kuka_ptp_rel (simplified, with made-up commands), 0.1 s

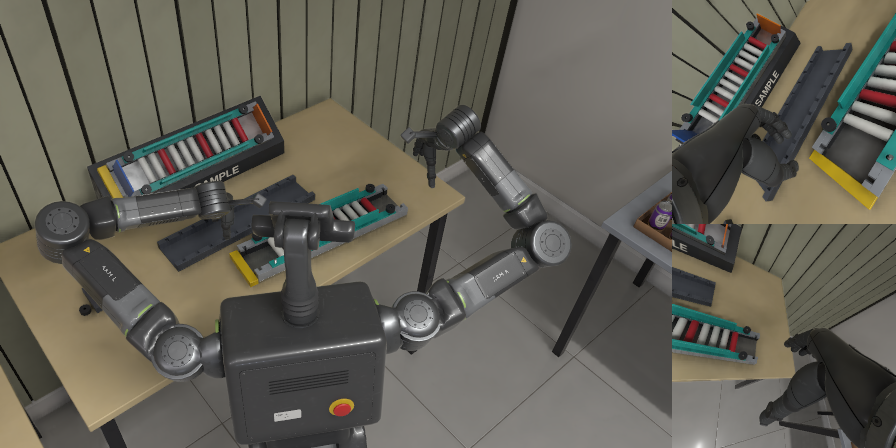R joints 119 71 -72 105 -94 94 -147, 473 -368 268, 0 0 -100, 100 0 0, 96, tips 15 -12 123, 21 106 124, 4 106 125, -13 107 122, -28 104 102. L joints 127 41 -109 121 71 -70 80, 489 118 117, 0 0 -100, -100 7 0, 34, tips 15 -22 124, 24 -71 126, 7 -72 125, -10 -40 66, -22 -40 59. Torso joints 189. Base. Camera -640 95 1260, 69 -15 -71, -19 -98 3

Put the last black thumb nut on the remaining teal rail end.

R: PTP_REL {A1 0.18, A2 -0.03, A3 0.10, A4 -0.07, A5 0.07, A6 0.17, A7 -0.04}
L: PTP_REL {A1 2.19, A2 3.67, A3 -1.71, A4 2.18, A5 0.33, A6 -1.08, A7 0.67}
L: GRIP(34.4)
SET_torso({t1 -1.0})
